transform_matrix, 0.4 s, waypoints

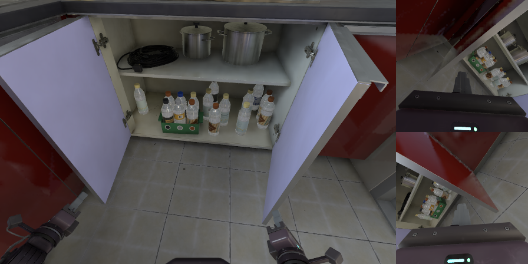R 348 -241 318, 92 -14 -37, -37 -59 -71, 0. L 418 396 297, 95 -9 -29, 13 -74 66, 0. Base. Head 0 44. Camera 133 0 873, 72 0 -69, 0 -100 0
right matrix: 0.117 -0.375 0.920 0.348 -0.792 -0.593 -0.141 -0.241 0.599 -0.712 -0.366 0.318; gripper: 0.000
left matrix: 0.277 0.131 0.952 0.418 0.668 -0.739 -0.093 0.396 0.691 0.661 -0.293 0.297; gripper: 0.000
base: 0.000 0.000 0.000
head: 0.000 0.760

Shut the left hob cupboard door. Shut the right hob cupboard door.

right matrix: 0.136 -0.409 0.903 0.347 -0.750 -0.638 -0.176 -0.314 0.647 -0.653 -0.393 0.318
left matrix: 0.298 0.144 0.944 0.441 0.560 -0.827 -0.050 0.471 0.773 0.543 -0.327 0.295
head: 0.001 0.760
